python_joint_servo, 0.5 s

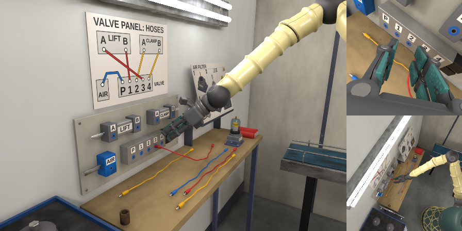R joints 143 30 18 112 28 10 111, 854 -204 191, 71 30 -63, 39 -92 0, 32. Torso joints 628. Camera 382 558 485, 50 -83 -24, -86 -51 0
arm.servo_j([2.498, 0.518, 0.318, 1.948, 0.496, 0.178, 1.932])
arm.gripper.move(0.032)
torso.move(0.628)

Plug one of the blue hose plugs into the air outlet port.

arm.servo_j([2.478, 0.560, 0.331, 1.941, 0.374, -0.095, 1.772])
